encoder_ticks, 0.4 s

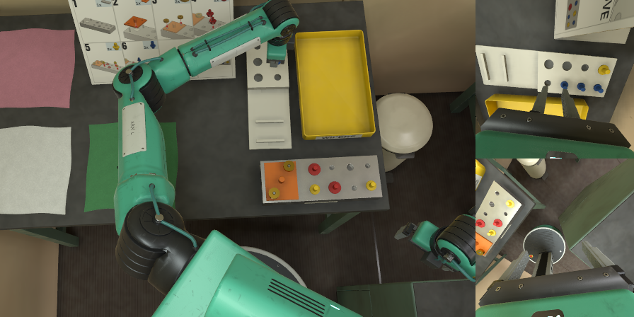R joints 76 56 -78 136 -95 96 -101, 398 -215 1094, 0 0 -100, 0 -100 0, 110. L joints 55 43 -56 81 64 -94 150, 661 343 958, -1 -1 -100, 86 51 -1, 29. Torso joints 758. Base. Camera 88 72 2221, 21 15 -97, 57 -82 0
2917,2689,1164,3597,971,3141,896,110,2673,2534,1414,2964,2782,981,3755,29,758,0,0,2048

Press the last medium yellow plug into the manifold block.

2917,2689,1165,3597,971,3141,896,110,2716,2507,1430,2779,2767,1007,3662,29,759,0,0,2048
